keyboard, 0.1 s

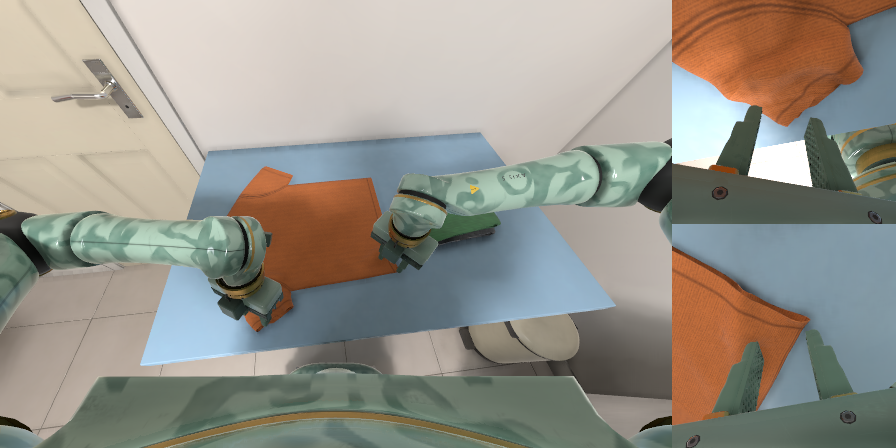R 126 464 214, 0 100 1, 75 0 -66, 38. L -158 465 100, -9 98 -20, 91 0 -41, 38. Base. Head 0 56. Camera 507, 0 83 56, 100 0 0

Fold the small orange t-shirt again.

R> e4 x4 L> e3 x4
